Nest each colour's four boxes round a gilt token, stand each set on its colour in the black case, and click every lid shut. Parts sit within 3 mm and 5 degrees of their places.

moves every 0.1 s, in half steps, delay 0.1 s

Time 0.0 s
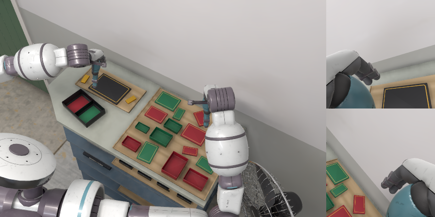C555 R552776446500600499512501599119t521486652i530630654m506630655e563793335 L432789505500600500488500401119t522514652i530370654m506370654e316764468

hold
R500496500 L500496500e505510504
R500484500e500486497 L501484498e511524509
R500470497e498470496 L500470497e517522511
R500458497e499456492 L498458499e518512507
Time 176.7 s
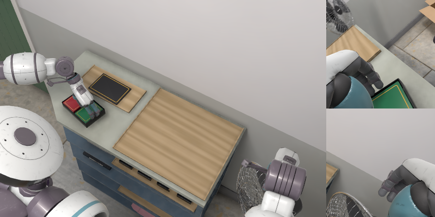C555 R595743361505600503560495579076t522510653i530607655m506606655e542749248 L414837485503600502426501567070t520488653i530396655m506400655e288771475

R515520534508500488500
R516524540510500485500
R515524544511500483500
R512526550513498482500
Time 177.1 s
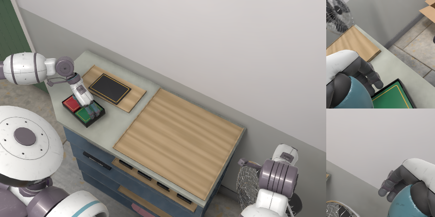C555 R599748369515598509559484579076t522510653i530607655m506606655e543753249 L414837485503600502426501567070t520488653i530396655m506400655e288771475

R509524557513496479500
R502524565514492478500e510536513 Le502500501
R494518571517490477500e517552520
R486520590522486471500
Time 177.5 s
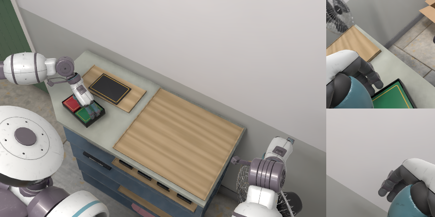C555 R601752380528595517554470579076t522510653i530606655m506606655e544759251 L414837485503600502426501568070t520488653i530396655m506400655e288771475

R480522601522484468500e516546527
R476520587516486472500e511532518
R478516568515488473500e507520514
R483516554512492474500e505522510
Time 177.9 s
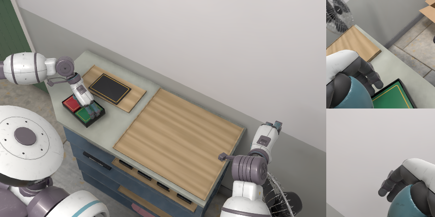C555 R598756400544583533537449578076t522510653i530606655m506606655e548768257 L414838485503600502426501567070t520488653i530396655m506400655e288771475

R486514544509494474500e505520512
R489516538508496475500e504516511
R486518538508496475500e504516511
R484516537508494472500e502518510
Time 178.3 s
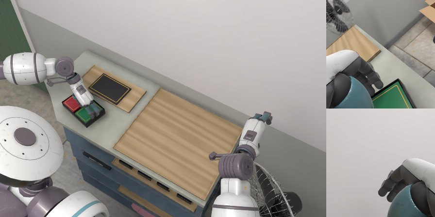C555 R595759410558571541523438575076t522510653i530606655m506606655e549772259 L414837485503600502426501567070t520488653i530396655m506400655e288771475

R480512538506490468500e502520510
R480500546504484459500e505516515
R477488554501474446500e507522519
R473476559498468438500e507524522
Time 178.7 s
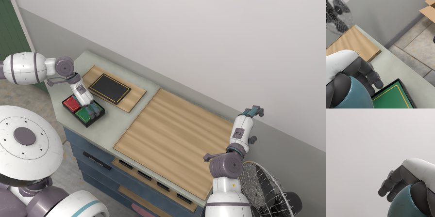C555 R591759420570551549496433574076t522510653i530606655m506606655e550777263 L414837484503600502426501567070t520488653i530396655m506400655e288771475

R465470562497466432500e511516530
R447468568499464431500e513522537
R418468577503460429500e517526551
R393470582507458430500e519526561
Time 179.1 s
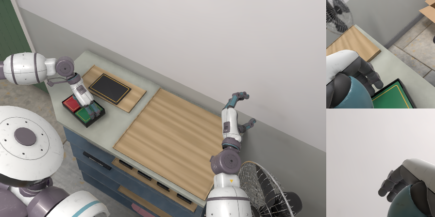C555 R581751435572514568446449567076t522510653i530606655m506606655e553781271 L414837485503600502426501567070t520488653i530396655m506400655e288771475

R373480581507458433500
R360484575507456433500
R351494567507456430500
R346504561508456428500
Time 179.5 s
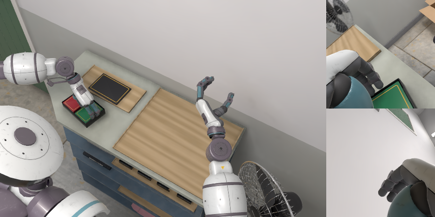C555 R551746453544479587410485542076t522510653i530606655m506606655e557785286 L414837485503600502426501567070t520488653i530396655m506400655e288771475

R345516552508456428500
R346528542507454427500
R351538533506454429500
R357548526506454429500
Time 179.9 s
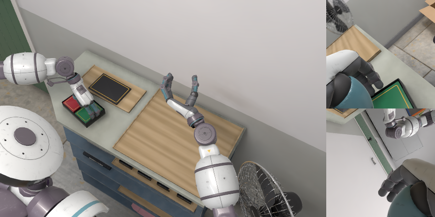C555 R515750463496461592407535511076t522510653i530606655m506606655e560784304 L414837485503600502426501567070t520488653i530396655m506400655e288771475

R367560518507454427500
R382570509504456427500
R400576504503458429500e505458578
R418578498503458429500e503452574
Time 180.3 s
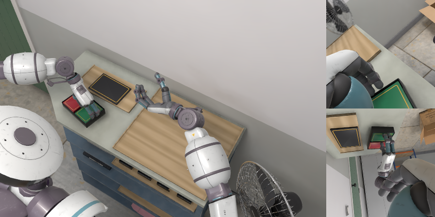C555 R485765466447472580440579488076t522510653i530606655m506606655e561779321 L414837485503600502426501567070t520488653i530396655m506400655e288771475

R434580494500458429500e499450575
R451580493499460431500e496448573
R468578491497462432500e493446570
R487574491496464434500e491446566
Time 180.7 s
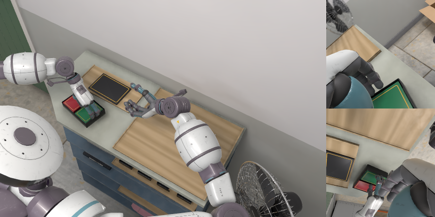C555 R471784463419507558493597479076t522510653i530606655m506606655e561769336 L414837485503600502426501567070t520488653i530396655m506400655e288771475

R502566491495466435500e489444562
R515558492492468438500e486444559
R526546494491470440500e485442555
R535536493492474441500
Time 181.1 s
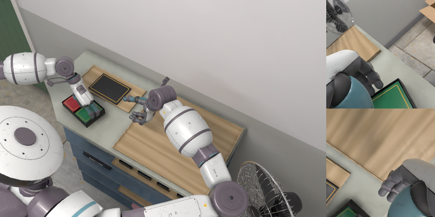C555 R473800460420548535544588480076t522510653i530606655m506606655e558757348 L414837485503600502426501567070t520488653i530396655m506400655e288771475

R541528495491476443500
R545520496491480445500
R547510498490482450500
R547502498491484453500
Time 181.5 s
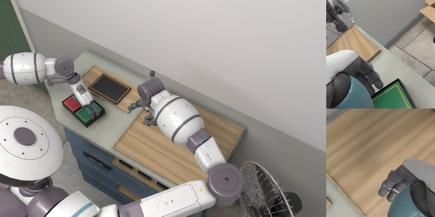C555 R484807459442579519578561487076t522510653i530606655m506606655e555747357 L414837485503600502426501567070t520488653i530396655m506400655e288771475

R545494499491486455500
R543490499493488459500
R540486500493490462500
R537484500492492467500
